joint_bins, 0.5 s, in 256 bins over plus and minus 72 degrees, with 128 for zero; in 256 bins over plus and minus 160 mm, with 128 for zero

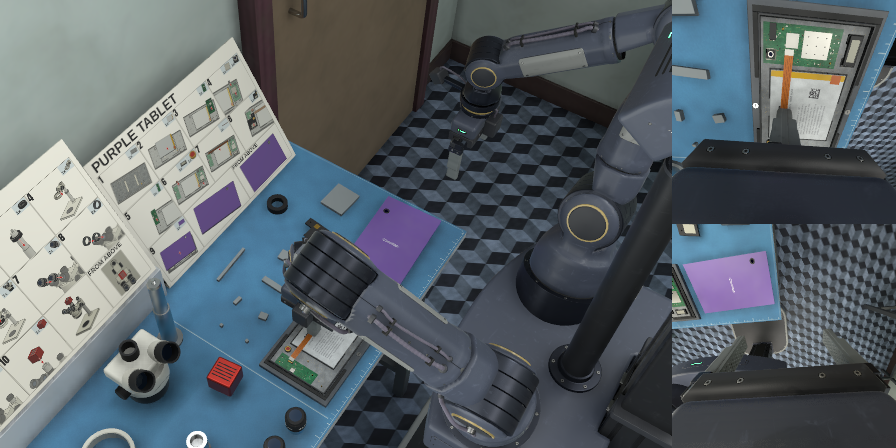R joints 1 -1 6 122 -23 62 17, 321 -239 1012, 0 0 -100, 0 -100 0, 110. L joints 2 42 11 114 -49 38 -41, 409 151 829, 0 0 -100, -100 1 0, 0. Torso joints 513. Base. Camera -15 768 2161, 31 -51 -80, -84 -55 2

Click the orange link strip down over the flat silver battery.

128 128 128 128 128 128 128 255 128 125 130 129 130 130 126 39 128 128 128 128
